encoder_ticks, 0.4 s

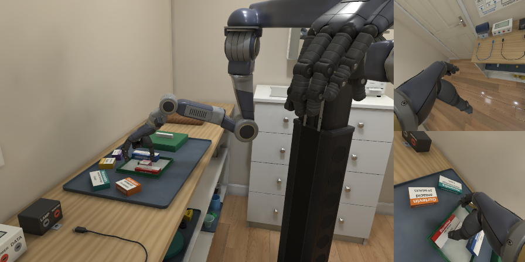R joints -36 -3 59 107 1 -68 4, 422 -358 77, 1 -1 -100, 90 -44 1, 78, tips 15 0 124, 24 94 126, 7 93 126, -10 40 62, -22 39 57. L joints 89 90 -45 106 92 -98 17, 383 390 460, 0 0 -100, -100 0 0, 96, tips 15 12 123, 21 -106 124, 4 -106 125, -13 -107 122, -28 -104 102. Torso joints 663. Base. Camera 701 631 542, -44 -83 -33, -88 47 0
1641,2012,2725,3266,2055,1276,2088,78,15,0,124,24,94,126,7,93,126,-10,40,62,-22,39,57,3061,3067,1538,3259,3089,931,2242,96,15,12,123,21,-106,124,4,-106,125,-13,-107,122,-28,-104,102,663,0,0,2048

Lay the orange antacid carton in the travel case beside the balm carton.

1657,2105,2727,3219,2123,1254,1841,79,15,0,124,24,94,126,6,94,126,-10,40,64,-22,39,59,3061,3067,1539,3259,3090,930,2242,96,15,12,123,21,-106,124,4,-106,125,-12,-107,122,-28,-104,102,663,0,0,2048
